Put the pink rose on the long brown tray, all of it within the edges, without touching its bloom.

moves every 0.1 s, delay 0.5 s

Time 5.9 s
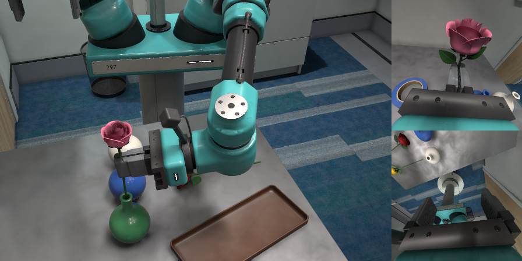C541 R431590439500600500401500487094 L470625375402511486486501599003

L522502497505495482500
L525507497505494482500
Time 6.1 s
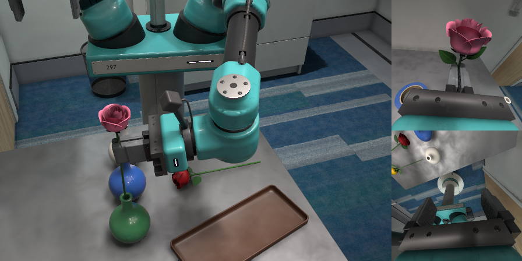C541 R431590439500600500401500487094 L470615375401510486486500599003

L528511497506494482500
L530514497506494482500
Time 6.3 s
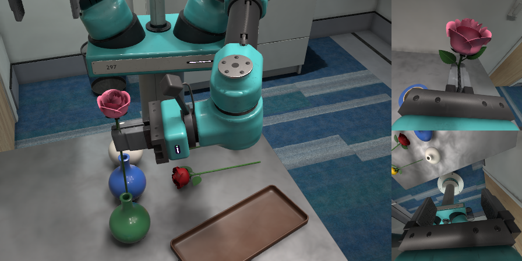C541 R431590439500600500401500487094 L471610375402513486485499599003

L530518497506494482500
L531520497505494482500
